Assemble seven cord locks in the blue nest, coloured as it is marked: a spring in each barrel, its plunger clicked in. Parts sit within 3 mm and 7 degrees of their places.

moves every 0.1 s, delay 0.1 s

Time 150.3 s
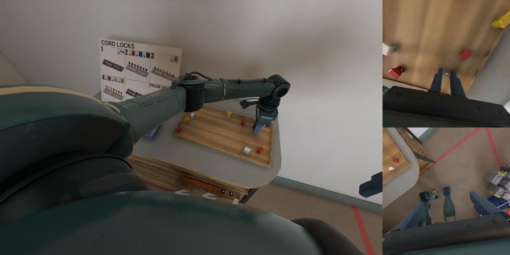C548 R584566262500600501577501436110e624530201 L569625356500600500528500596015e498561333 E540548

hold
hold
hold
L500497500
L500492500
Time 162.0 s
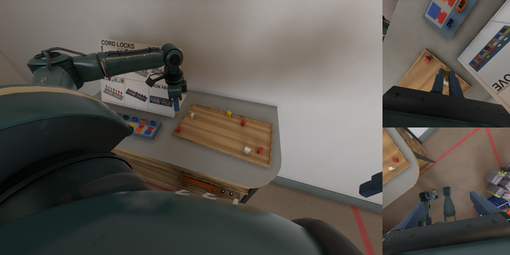C548 R584566262500600501577501436110e625530201 L482606372500600500491500600013e417547334 E540548

L437499508500507500500
L434500509500507500500
L434500509500508500500
L435500509500508500500
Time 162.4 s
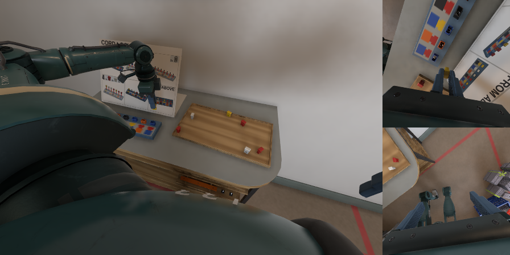C548 R584566262500600501577501436110e625530201 L456605376500600500501500600013e403540323 E540548

L435500509500508501500
L434500509500507501500e485491479
L435500509501507500500
L437500509501508500500
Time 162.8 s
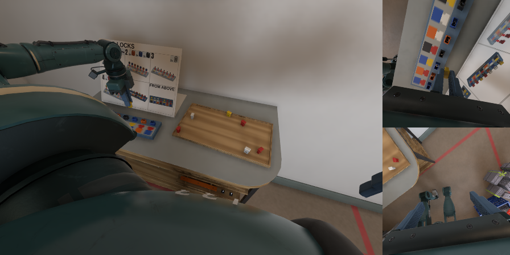C548 R584566262500600501577501436110e625530201 L428605379500600500512500599013e395534314 E540548

L440500508500508501500
L448500507500506501500
L457501506500505501500
L466504504501504501500
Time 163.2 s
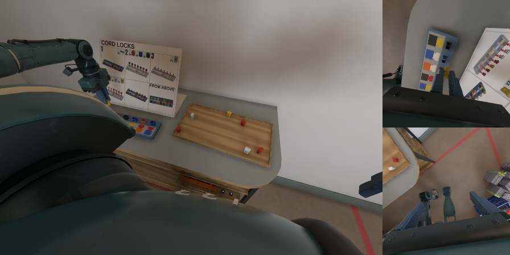C548 R584566262500600501577501436110e625530201 L404605382500600500522500597013e393533310 E540548

L476508503500503500500
L485511502500502500500
L492513502
L496510501
